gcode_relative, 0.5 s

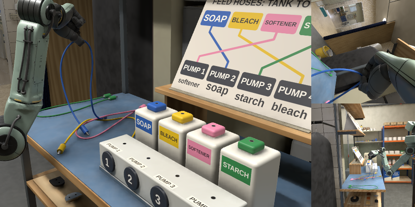R 332 467 297, 26 70 -66, -60 66 46, 0, tips 22 47 130, 25 65 131, 8 54 75, -14 52 67. Base. Camera 904 -453 443, -31 89 -32, 94 33 0

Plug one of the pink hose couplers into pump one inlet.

G91 G1 X-57.0 Y3.9 Z-74.9 A-2.0 B-2.2 C10.8 S0.0
M100 (thumb) -1.1 -4.1 3.0
M100 (index) -1.2 3.4 3.2
M100 (middle) 0.0 -1.2 1.3
M100 (ring) 0.0 0.0 1.3
